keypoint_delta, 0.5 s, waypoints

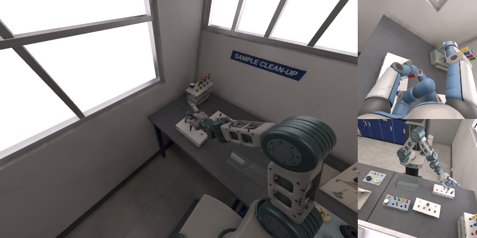R 89 580 519, -28 56 78, 94 0 33, 10, tips 0 -14 158, 94 0 158, 0 15 158, 24 0 98. Base. Camera 732, 0 76 65, 100 0 0

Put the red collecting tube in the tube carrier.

R500529500511499504491499497t500508496i499500499m500486492r500500500 B500500500
